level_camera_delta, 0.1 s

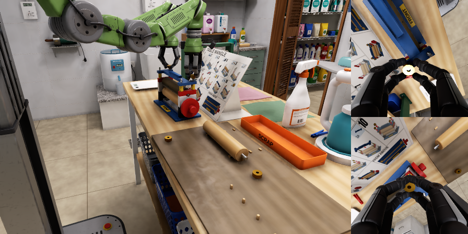R 72 243 993, 0 100 0, -33 0 -95, 0, tips 19 -3 145, 18 3 145, -18 2 145, -18 -4 145. L -34 248 1220, 0 100 0, -98 0 20, 13, tips 19 15 147, 18 -14 147, -18 -14 147, -18 15 147. Base. Camera 443, -1 40 91, 100 1 0

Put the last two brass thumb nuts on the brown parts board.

R500500500500500500500t499504498i500493496m500493496r500508496 L500500499500552499501t500500500i500499500m500499500r500500501 B500500500
